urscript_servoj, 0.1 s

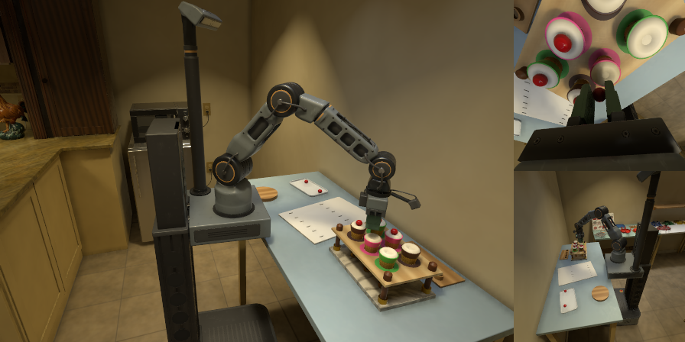R joints 37 31 94 0 55 -4, 451 -292 1043, 0 0 -100, -53 -85 0, 19. Torso joints 580. Base. Camera -61 -987 1522, 19 91 -37, 98 -20 1
servoj([0.6421, 0.5368, 1.6478, 0.0006, 0.9521, -0.0785])
rq_move(203)
set_torso([0.580])
set_base([0.000, 0.000, 0.0000])

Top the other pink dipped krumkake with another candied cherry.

servoj([0.6675, 0.5726, 1.6201, 0.0020, 0.9443, -0.0948])
rq_move(210)
set_base([0.000, 0.000, 0.0002])
